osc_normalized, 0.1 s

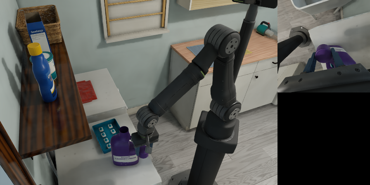R 375 -306 939, 0 -6 -100, 70 -72 5, 49. Camera 953 -85 1779, -72 -30 -63, -39 92 0

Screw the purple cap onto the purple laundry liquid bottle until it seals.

[-0.016, -0.029, 0.078, -0.016, 0.008, 0.111, 0.29]
